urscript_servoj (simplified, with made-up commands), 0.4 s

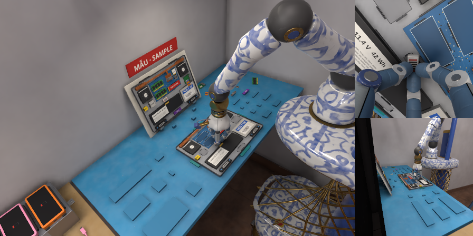R joints -62 46 -30 117 47 30 59, 384 242 31, 0 0 -100, 46 -89 0, 3, tips 0 -11 147, 8 6 147, -7 4 147. Torso joints 579. Base. Camera 4 794 775, 56 -49 -67, -74 -67 -12
servoj([-1.0813, 0.8024, -0.5323, 2.0392, 0.8264, 0.5266, 1.0291])
rq_move(249)
set_thumb([0.000, -0.011, 0.147])
set_index([0.008, 0.006, 0.147])
set_middle([-0.007, 0.004, 0.147])
set_torso([0.579])
set_base([0.000, 0.000, 0.0000])

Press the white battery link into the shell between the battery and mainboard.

servoj([-1.0991, 0.7928, -0.5511, 2.0381, 0.8004, 0.5425, 1.0392])
rq_move(255)
set_thumb([0.000, -0.004, 0.145])
set_index([0.003, 0.001, 0.144])
set_middle([-0.002, 0.001, 0.144])
